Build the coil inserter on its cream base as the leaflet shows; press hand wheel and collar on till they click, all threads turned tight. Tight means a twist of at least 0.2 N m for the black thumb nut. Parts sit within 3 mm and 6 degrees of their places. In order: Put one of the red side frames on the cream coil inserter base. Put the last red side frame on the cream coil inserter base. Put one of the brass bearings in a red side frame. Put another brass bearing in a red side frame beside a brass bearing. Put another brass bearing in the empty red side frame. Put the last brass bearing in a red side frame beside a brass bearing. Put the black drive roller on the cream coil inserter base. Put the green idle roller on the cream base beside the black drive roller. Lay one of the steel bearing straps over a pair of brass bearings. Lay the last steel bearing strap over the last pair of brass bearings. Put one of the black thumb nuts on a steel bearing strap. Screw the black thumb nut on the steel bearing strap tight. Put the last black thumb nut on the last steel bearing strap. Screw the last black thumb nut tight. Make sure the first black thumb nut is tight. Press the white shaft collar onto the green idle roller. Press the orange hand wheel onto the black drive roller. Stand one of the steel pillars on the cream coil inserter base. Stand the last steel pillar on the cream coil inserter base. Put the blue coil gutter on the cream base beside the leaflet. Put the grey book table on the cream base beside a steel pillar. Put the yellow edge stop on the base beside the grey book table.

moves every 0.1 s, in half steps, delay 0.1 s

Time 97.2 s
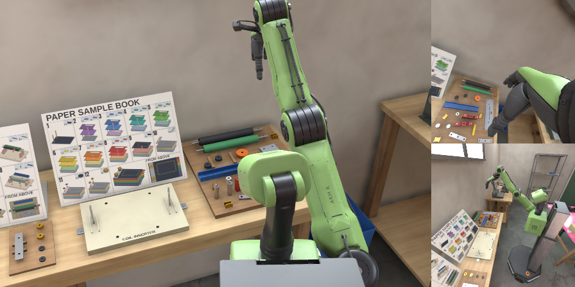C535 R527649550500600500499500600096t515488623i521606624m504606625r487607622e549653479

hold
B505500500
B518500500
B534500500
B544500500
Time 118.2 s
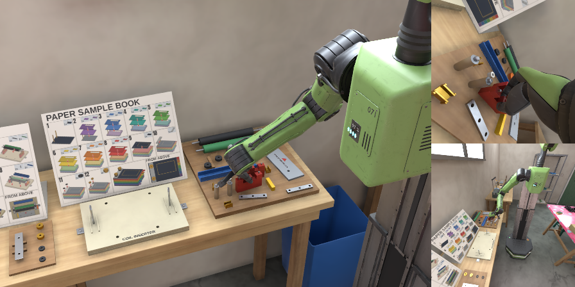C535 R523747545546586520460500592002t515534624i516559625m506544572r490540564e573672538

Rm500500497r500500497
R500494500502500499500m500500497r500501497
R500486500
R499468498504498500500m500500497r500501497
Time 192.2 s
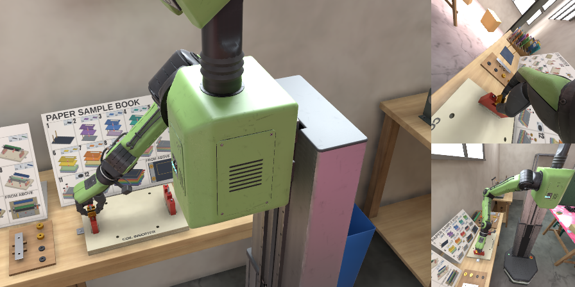C535 R407741501491597521405498470006t516532624i516560625m507545563r490542556e484647525

R498500501
R501500502
R504500503
hold
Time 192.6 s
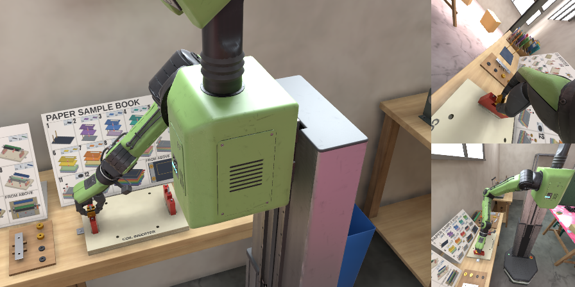C535 R406741501491597521405497470006t516532624i516560625m507545563r490542556e484647525

R501502502503500501500
R499502498504500500500
R499502498509500500500
R497502499511500499500
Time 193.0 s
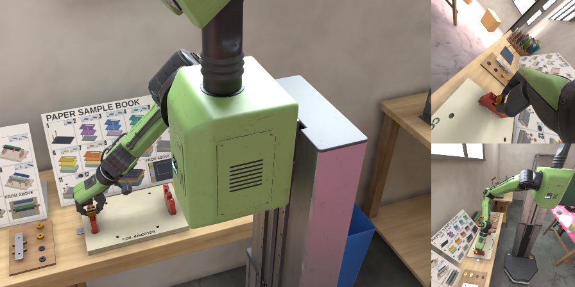C535 R407741501491597522405498470006t516532624i516560625m507545563r490542556e484647525

R499504498511500499500
R501504497511500499500
R501504497511500499500
R499504498510500497500
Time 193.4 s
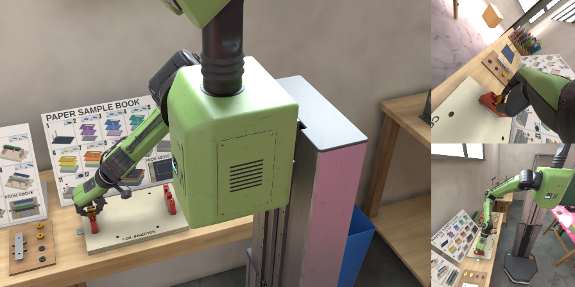C535 R406741501491595529405501470006t516532624i516560625m507545563r490542556e485651523

R499504498506500499500
hold
hold
hold
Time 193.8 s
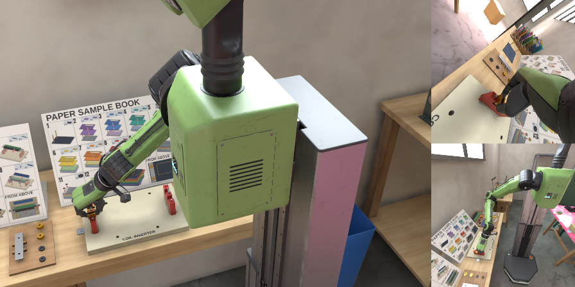C535 R406742501492594534405503470006t516532624i516560625m507545563r490542556e486654521

R500504500504498500500
R499510498508498498500
R499512498
R500510500
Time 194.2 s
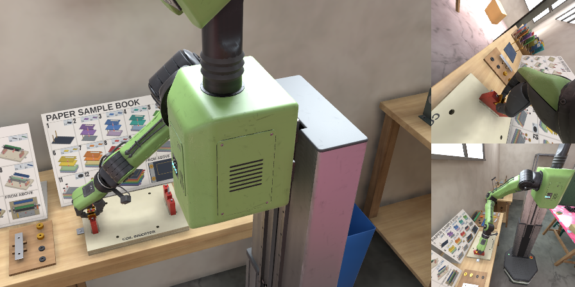C535 R406743501492593536405504469006t516532624i516560625m507545563r490542556e487656520

R500508500
R500506500
hold
hold
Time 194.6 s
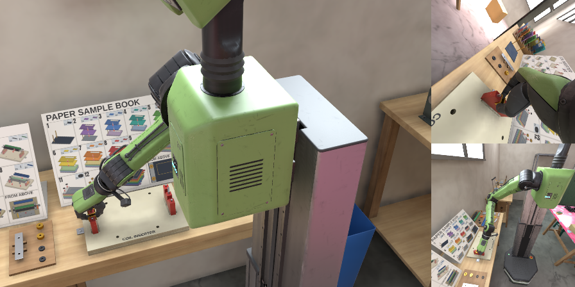C535 R406744500492593537405505469006t515532624i516560625m507545563r490542556e488658519

Rt501506498i501494498
Rt500499500i500499500
Rt500499500i500502500
R500502500t500498500i500503500
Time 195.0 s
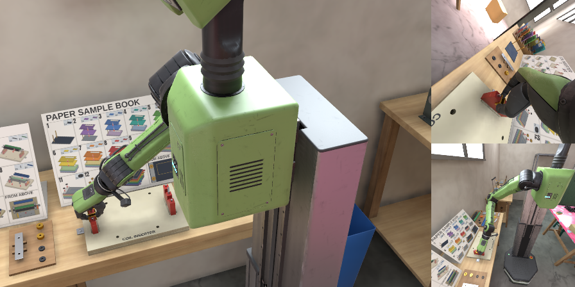C535 R406744500492593537405505469008t515530624i516561625m507545563r490542556e488658519

Rt500497500i500504500
Rt500492500i499510500m500500502r500499502
Rt500491500i499510500m500499505r500499505
Rt500495500i500507500m500500506r500498506
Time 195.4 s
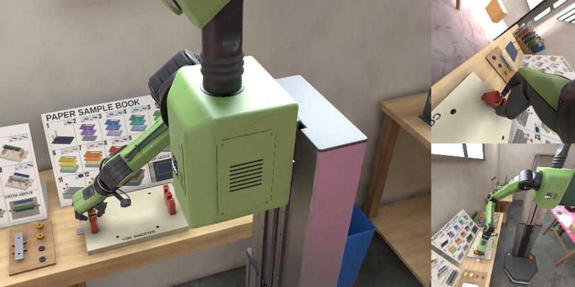C535 R406745501493593537405505469017t515524624i515569625m507544564r490542558e488658519

Rm500500506r500499506
Rm499500506r500499504
R499488503r500500503
R498468505
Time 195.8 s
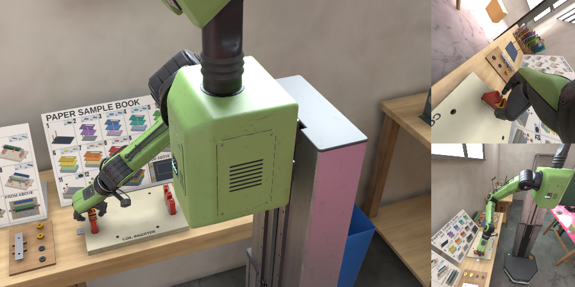C535 R406745500493593537405505469023t515521624i515573625m506544572r490540565e488658519

R494450514502508499500m500500501
R484440527503522501500
R475442541504538503500
R471454550504550509500
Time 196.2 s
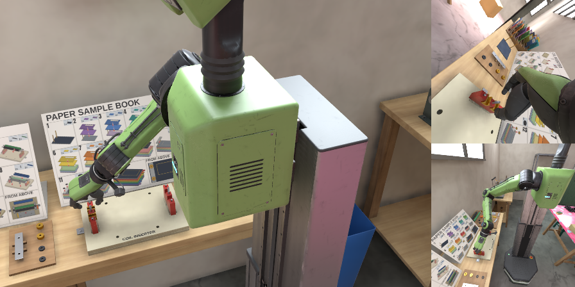C535 R404734505496592538402504479023t515521624i515573625m506544574r490540566e482648525

R472470553505556511500
R475480554504558513500
R480488550502558514500
R486494544502558513500
